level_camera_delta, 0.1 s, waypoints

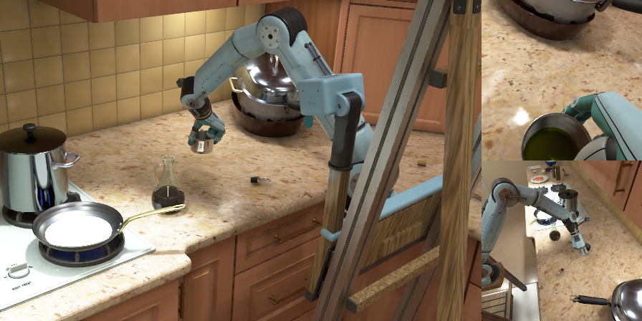R -77 800 1870, -27 94 21, 79 10 60, 70, tips 15 4 124, 24 89 125, 6 89 125, -10 42 56, -22 41 51. Camera 1810, 2 42 91, 100 -6 0

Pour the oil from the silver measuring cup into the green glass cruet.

R495448450499473494486t501516500i499491500m500494499r500500500l501499502
